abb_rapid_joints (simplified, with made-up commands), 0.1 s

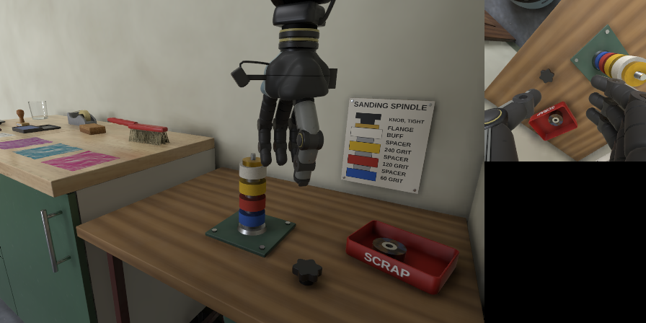R joints 31 41 28 99 -24 46 -48, 735 -123 197, 0 1 -100, 56 83 1, 77, tips 0 -51 176, 30 48 178, 0 49 178, -30 48 178. Torso joints 531. Base. Camera 343 -402 335, 67 68 -28, 71 -70 0
MoveAbsJ [30.8,40.8,27.8,99.2,-23.9,45.9,-47.6], v10, fine, tool0;
g_MoveTo 76.7;
Set_thumb [0.0,-50.8,175.5];
Set_index [30.3,48.1,177.8];
Set_middle [0.0,49.2,177.9];
Set_ring [-30.3,48.4,177.8];
Set_torso [531.3];
Set_base [0.0,0.0,0.0];

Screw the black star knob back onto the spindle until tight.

MoveAbsJ [31.1,42.8,24.0,99.6,-23.8,43.1,-43.2], v300, fine, tool0;
Set_thumb [0.0,-51.4,175.5];
Set_index [30.3,47.9,178.0];
Set_middle [0.0,48.8,177.9];
Set_ring [-30.3,48.7,177.8];
Set_base [-0.1,0.0,0.0];
